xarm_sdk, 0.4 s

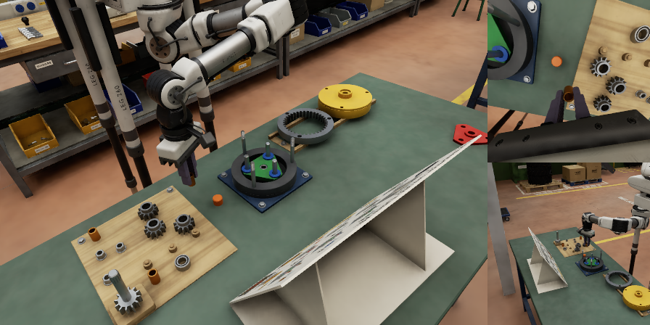R 575 -186 83, 1 0 -100, 45 -90 0, 18. Base. Camera 1132 -438 591, -62 46 -63, 64 76 -8
arm.set_servo_cartesian([575.4, -185.8, 82.8, -180.0, -0.6, 26.4])
arm.set_gripper_position(141)
base.move(0.0, 0.0, 0.0)

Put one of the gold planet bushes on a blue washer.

arm.set_servo_cartesian([599.2, -92.4, 111.5, -179.7, -0.5, 26.5])
arm.set_gripper_position(67)
base.move(-0.1, 0.1, 0.0)
